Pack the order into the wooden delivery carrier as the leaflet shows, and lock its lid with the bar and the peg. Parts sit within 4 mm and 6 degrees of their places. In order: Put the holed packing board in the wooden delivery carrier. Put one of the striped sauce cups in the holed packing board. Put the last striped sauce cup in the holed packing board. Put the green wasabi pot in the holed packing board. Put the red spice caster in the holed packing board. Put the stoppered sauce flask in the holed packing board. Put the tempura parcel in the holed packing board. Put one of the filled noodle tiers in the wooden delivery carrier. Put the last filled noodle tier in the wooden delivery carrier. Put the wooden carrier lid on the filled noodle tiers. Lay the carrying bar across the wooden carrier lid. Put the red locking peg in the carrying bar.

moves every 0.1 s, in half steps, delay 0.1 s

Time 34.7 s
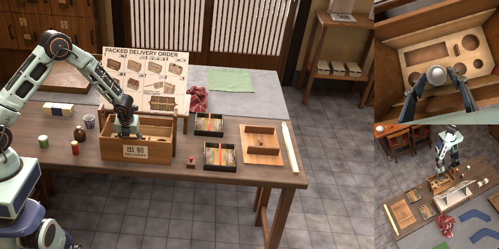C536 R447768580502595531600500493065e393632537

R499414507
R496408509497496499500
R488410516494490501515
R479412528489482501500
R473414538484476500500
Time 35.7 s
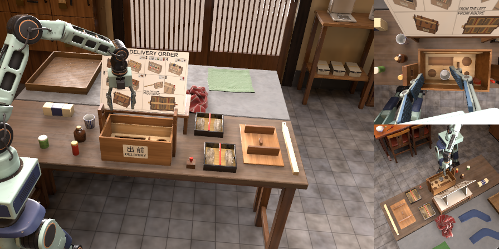C536 R437726594497599514597500523080e373621537

R442474548484468495500
R436488549485468493500
R430500547485468493500
R427512546485468493500
R429522546485468490500
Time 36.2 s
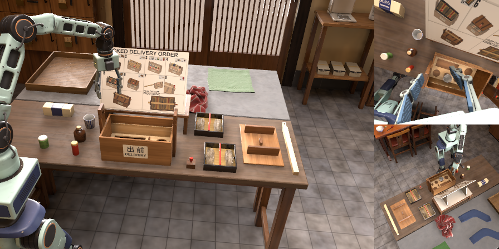C536 R421719607502600497586500551080e364624544

R429528546487468489500
R431532545487470489500
R433536544489468488500
R434540545488468486500
R438540545490470485500e449540537
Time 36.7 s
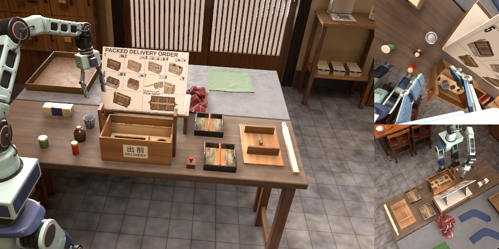C536 R400728620516598486564500577080e351633555

R439548547491468487500e447544536
R444556549492468486500e453548535
R450566550494470485500
R459572543495474487500
R473568533496480489500
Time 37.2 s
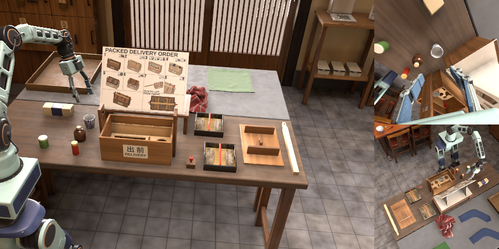C536 R386741632532594485542500591080e341644563

R489562517499488494500
R499552507501494497500
R504538500
R504524498
R504512498
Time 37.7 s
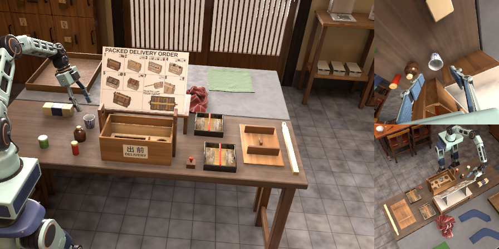C536 R383757637539591486532500595080e337654569

hold
hold
hold
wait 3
R504520498
R509542495
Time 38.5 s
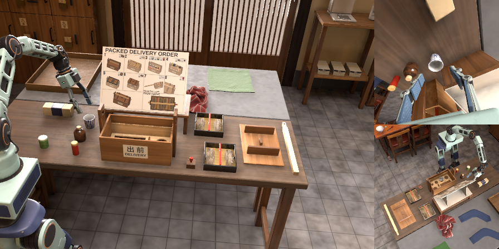C536 R383758636538591487532500595080e337655569

R511552496
R511544499
R508538498
R506530499
R504522498
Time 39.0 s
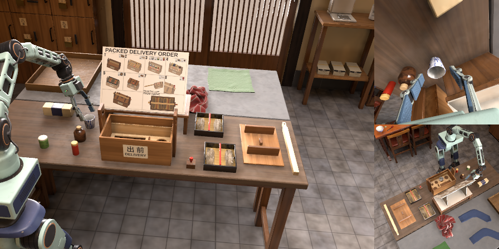C536 R385770635538591486533500595080e339661571

R504514498
R502506499
hold
hold
R500500500500500500460
R500500500500500500460
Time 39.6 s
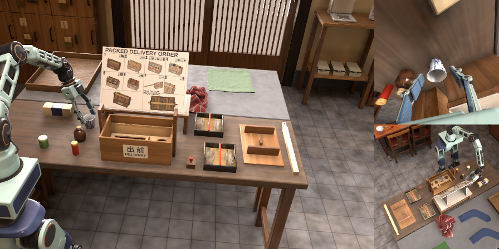C536 R386773635538591487533500595080e339662572

R500500500500500500460
R500500500500500500460
R500500500500500500460
R500500500500500500490
R500500500500500500490
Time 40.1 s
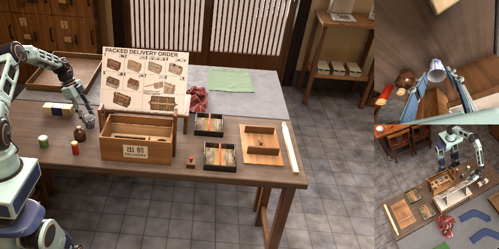C536 R386773635538591487533500595055e339662572

R500500500500500500490
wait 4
R500478500
R501454497500502500500
R501428490500510500500
R504416477498520501500
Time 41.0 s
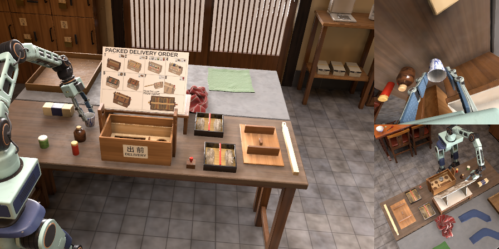C536 R386768635538591487533500594055e339659571

R509412470498530501500e501460481
R513418466500536500500
R514426467500538500500
R519430469498538501500
R526434472498538501500
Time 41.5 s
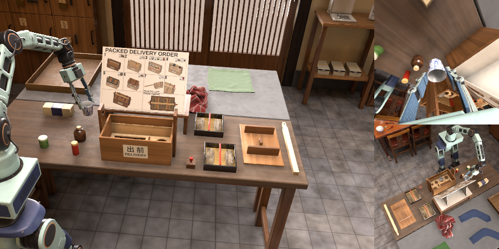C536 R389747627533592478557499582055e340648566

R531440474497536499500
R538440477497536499500
R541442480500536500500
R544444481500536500500
R544444481500536500500
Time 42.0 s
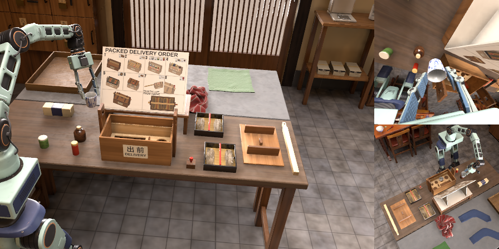C536 R398729621523591467582500558055e349645564

R543446479500538500500
R543448479499536498500
R545450478497536499500
R547454474498536501500
R549464469500536500500
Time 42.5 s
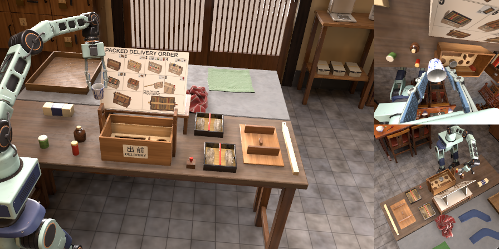C536 R410714615511591461596500526055e361647565

R548472462500538500500
R545484462500538500500
R547498461500536500500
R544510460498534501500
R542522461500536500500
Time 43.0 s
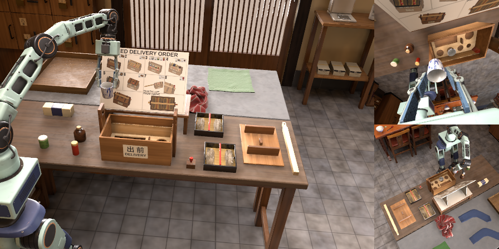C536 R424709604495591459599500488055e377649561

R537534464499536498500
R529542466499536498500
R524548464500536500500e511504496
R518552467500536500500e509502495
R513558466500536500500e507498496
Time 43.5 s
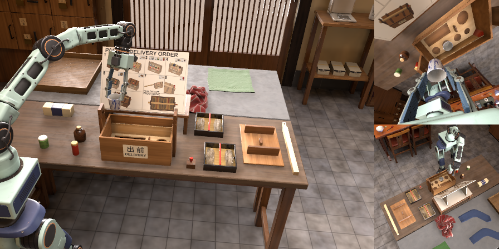C536 R432718595483591462591500458055e381649559

R508562464500534500500e504494495
R497566465499534498500
R489564472501530497500
R486560478502524499500
R486558483500518500500
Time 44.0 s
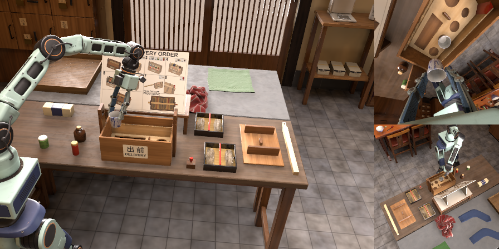C536 R432735586472591469573499431055e382648559

R492550489500510500500
R494542497500506500500
R499530498
R500520500
R500508500
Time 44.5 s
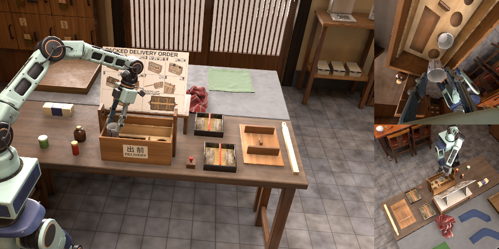C536 R430748583469591472566499424055e382650560

hold
hold
hold
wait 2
R502514499
R501530497
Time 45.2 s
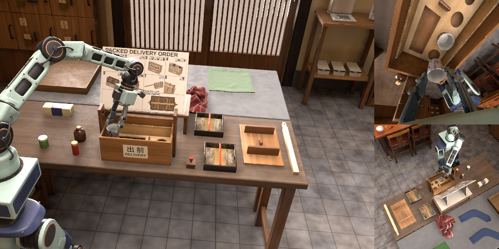C536 R430749583469591473566500425055e382651560

R499546498
R500552500
R500552500
R500548500e502528512
R500540500
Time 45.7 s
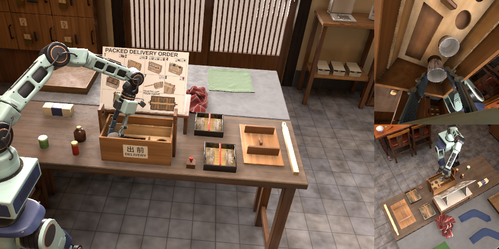C536 R430762583469591472565500424055e384657562

R500534500
R500528500
R500522500
R500516500
R500510500
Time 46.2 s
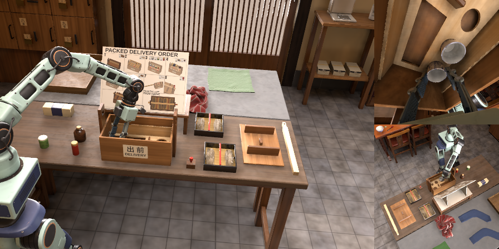C536 R430770583469591472565500424055e385662564

R501506502
R501504502500500500510
R500504500500500500507
hold
hold
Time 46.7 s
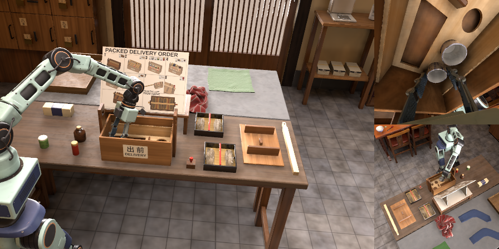C536 R430772583469591472565500424062e386663564

hold
hold
R505476504
R507452508
R512424509
R512410509
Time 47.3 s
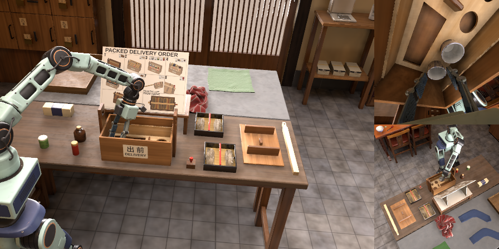C536 R431766584469591473566500424062e385661563

R513396511501502497500
R512394509503506496500e488456482
R505392509506510494500e479446478
R497394506509516491500e469434472
R484406504509518488500
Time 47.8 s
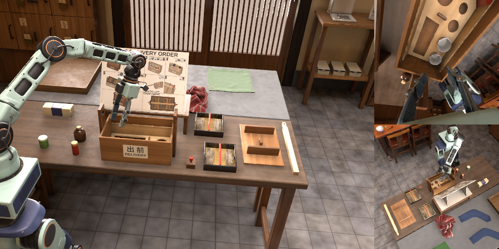C536 R434739587471593476562500422062e382648558

R474422503508518486500
R455442502507516487500
R437460502508516489500
R419480501508518486500
R402496501507520485500
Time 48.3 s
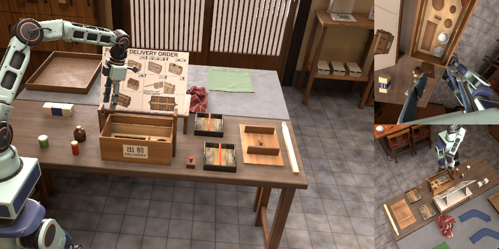C536 R424720588480597489549500413062e367629549

R395512500507520483500e408450448
R397524504505520484500e413462449
R397534504505520484500e424472453
R398538505505520484500
R398538505505520484500
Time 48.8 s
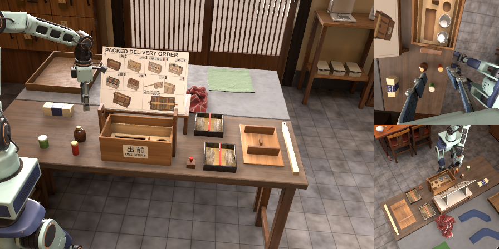C536 R397724588495600498531499405062e343616534

R401538506503518485500
R399542507503518485500
R401542506502520483500
R400542505502520483500e409524493
R403544505502518483500e404536495
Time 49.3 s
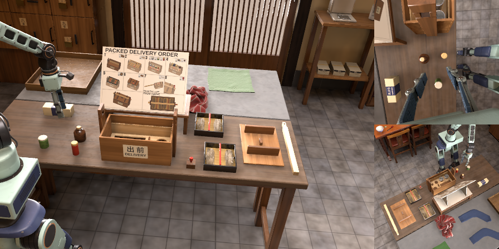C536 R369735590512599501513500401062e324615526

R403546505500518484500e406546499
R409550504500518487500e409554500
R423552505500514488500e421554505
R443554504501512490500
R469552501500508496500
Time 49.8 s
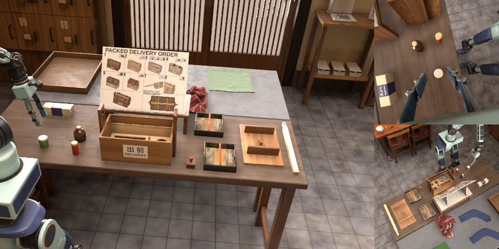C536 R345748591527596499497499400062e299628526

R487550500499502498500
R500538500500500500500
R502526499
R502512499
hold
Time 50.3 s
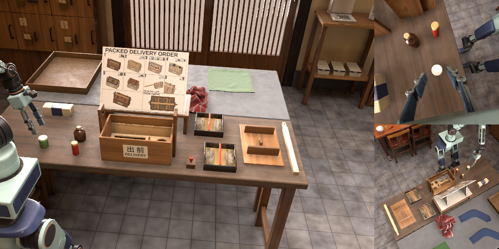C536 R341760591530595497493499400062e293636531

hold
R500500500
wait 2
R504522500
R510542501
R510550501
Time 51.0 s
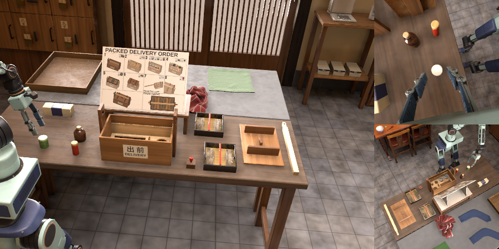C536 R341762591529596498493500400062e293637532

R507546501502500499500
R504538500
R504532500
R503522501
R502514499
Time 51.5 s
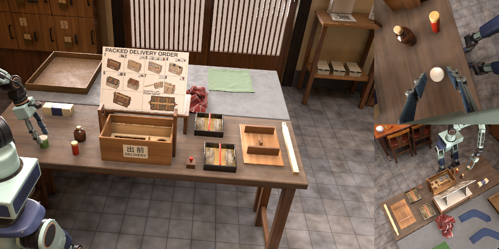C536 R343773591530595498493500400062e292643538

R502506499
hold
R500500500
hold
R500500500500500500460
R500500500500500500460
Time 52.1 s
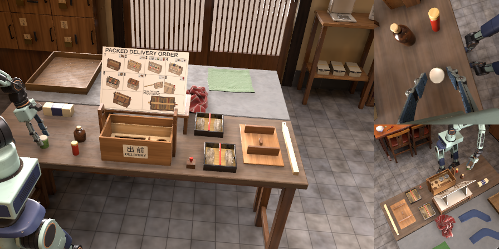C536 R343775591530595498493500400062e293644540

R500500500500500500460
R500500500500500500460
R500500500500500500460
R500500500500500500490
R500500500500500500490
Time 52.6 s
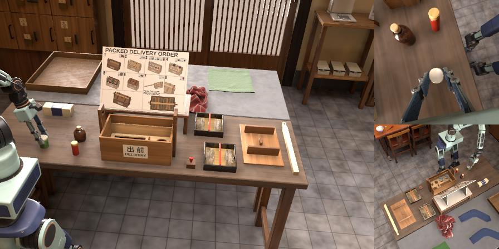C536 R343775591530595498493500400040e293644540

R500500500500500500490
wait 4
R500478500
R504456498500498500500
R519446494500494500500
R539446488500488500500
R563444482498478501500
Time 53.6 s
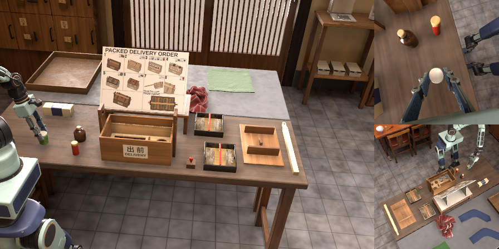C536 R345768591530596499495501400040e294639536

R581444476500472500500
R590446473499470498500
R592450472499470498500
R595454473499468498500
R599456473499466498500
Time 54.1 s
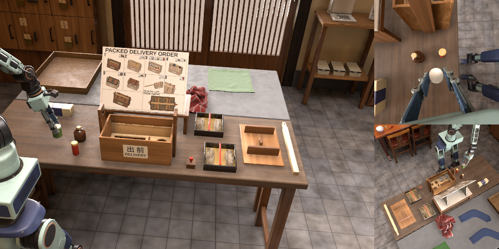C536 R366753584528596507521501402040e313621530

R599454473499466498500
R598456471500466500500
R596460471500466500500
R598462471499466498500
R598468474499466498500
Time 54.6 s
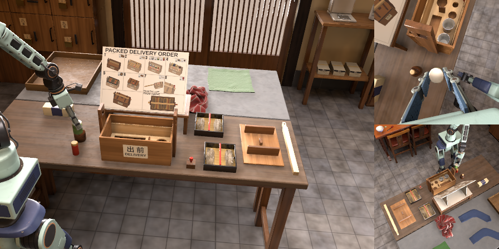C536 R393741577524596516552501414040e338609519

R598474476500462500500
R600482482502462499500e557500496
R601490493501464497500
R601498513501462497500
R602504529501462497500
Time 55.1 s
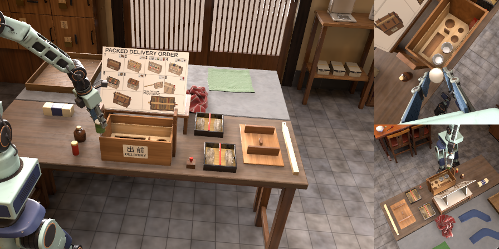C536 R419735572518596523577501436040e356607516

R602514536501462497500
R597524536501462497500
R595540528501464497500
R591552516502464499500
R583560502502468499500
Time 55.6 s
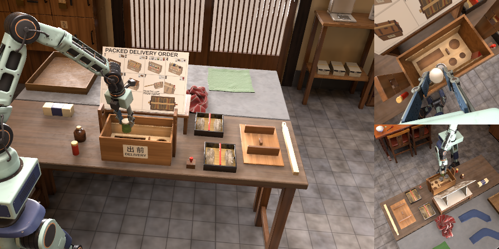C536 R446740580509596527594501467040e378618529

R572560495501472497500
R554558491501478497500
R541554491501484497500
R526550493499490498500
R513542495499494498500
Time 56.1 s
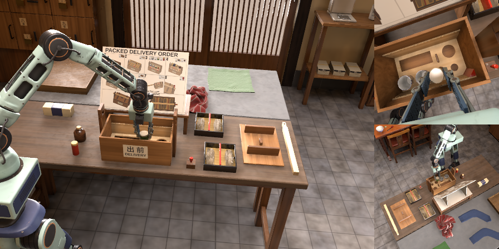C536 R464756579502596529600501490040e399633533

R504532498
R500520500e507514508
R500510500e501508506
Re500504504
hold
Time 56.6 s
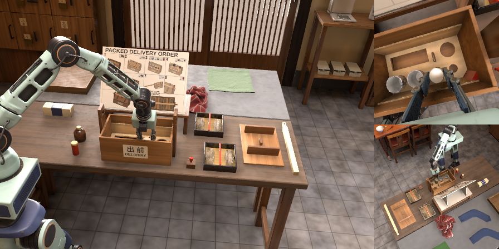C536 R466764579502596529600500493040e403638534

hold
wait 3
R500506500
R500512500
R500516500
R500516500
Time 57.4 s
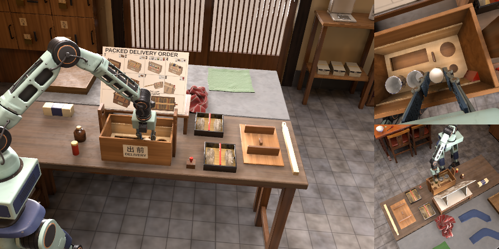C536 R465766579502596529600500493040e403639535

R500514500
R500510500
R499506498
hold
R500500500501500502500
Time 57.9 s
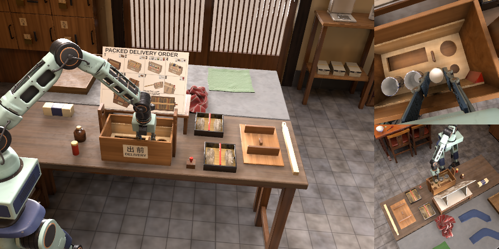C536 R465769579502596529600500493040e405641535

hold
hold
R500510500
R500518500
R500520500
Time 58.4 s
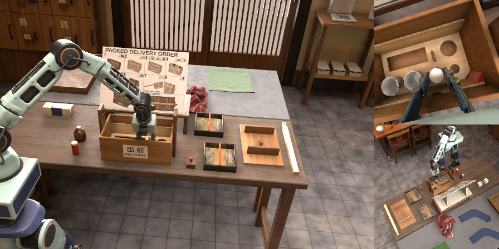C536 R465770579501596529600501493040e405641535

R500514500
R500512500
R500508500
R500504500
R500504500500500500510
